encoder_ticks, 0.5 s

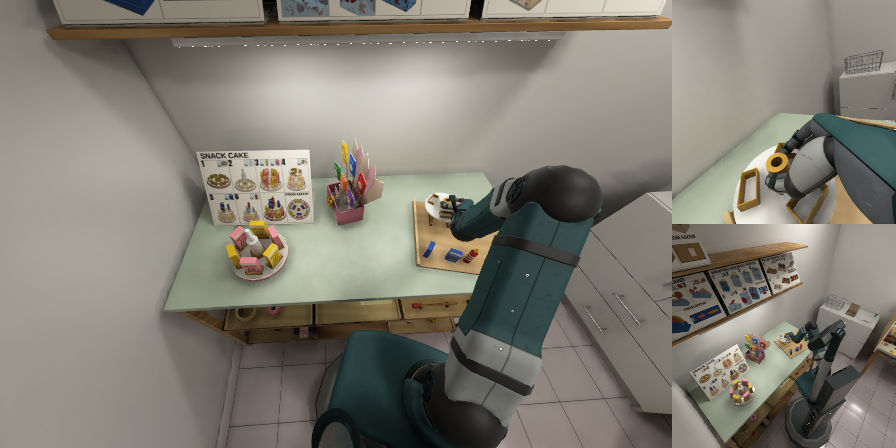R joints 6 44 112 -38 67, 711 -26 120, 66 50 -57, 60 -80 0, 14, tips 15 26 124, 16 66 126, 7 44 68. Torso joints 671. Base. Head 19 54. Camera 10 197 774, 56 19 -80, 33 -95 0
2111,2544,3321,1613,2816,14,15,26,124,16,66,126,7,44,68,671,0,0,2048,2264,2657

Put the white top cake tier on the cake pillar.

2085,2356,3338,1785,2815,0,17,44,119,18,49,120,7,44,64,671,0,0,2048,2263,2657
